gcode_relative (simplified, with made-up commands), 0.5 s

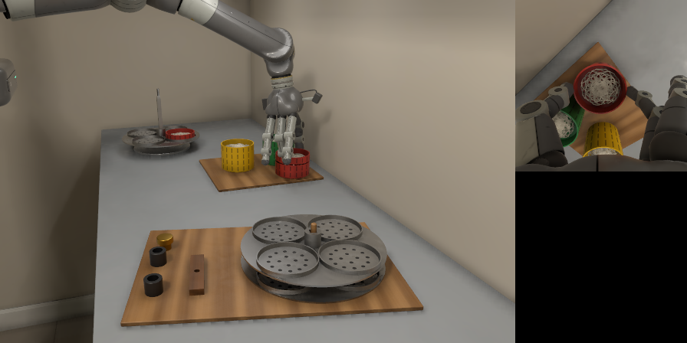R 831 -64 78, 12 -12 -99, -73 -68 0, 92, tips 0 -61 176, 30 118 163, 0 55 178, -30 117 163. Base. Camera 277 -1125 434, 37 87 -33, 92 -39 -1

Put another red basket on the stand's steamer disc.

G91 G1 X-52.2 Y19.5 Z49.9 A-0.9 B-0.2 C10.4 S77.3
M100 (index) 0.0 -8.9 6.4
M100 (middle) 0.0 -0.9 0.1
M100 (ring) 0.0 -6.9 5.1
